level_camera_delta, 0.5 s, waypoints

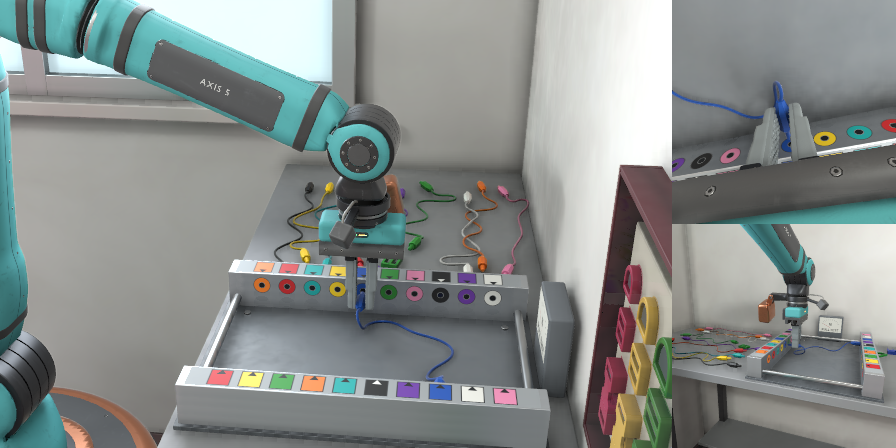R 37 600 1080, 0 100 0, -99 0 11, 12. Camera 651, 0 41 91, 100 0 0

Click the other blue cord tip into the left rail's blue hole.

R500502504500500500488
